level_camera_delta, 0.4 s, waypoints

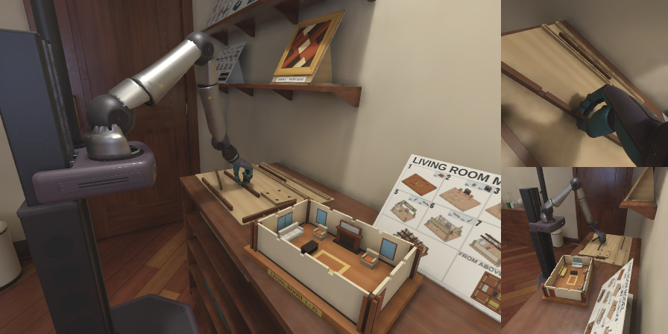R -29 432 1053, 0 100 0, 86 0 52, 9, tips 15 34 125, 24 58 126, 7 59 125, -10 40 66, -22 39 59. Base. Camera 460, 1 32 95, 100 -2 0

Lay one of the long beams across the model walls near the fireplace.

R500503500500500500491t501508498i499493499m499496499r500500499l501500499 B500500500
